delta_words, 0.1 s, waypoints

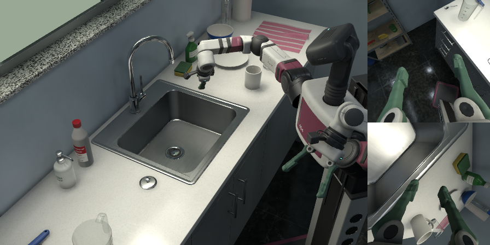R 47 1154 1664, -9 84 54, -7 -54 84, 46. L 295 881 794, -54 76 -37, -65 -9 75, 100. Camera 2163, -2 64 76, 100 3 0

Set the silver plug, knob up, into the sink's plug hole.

R left 50 near 90 tipnear 9 ccw 7 tipleft 3 L left 1 down 1 near 1
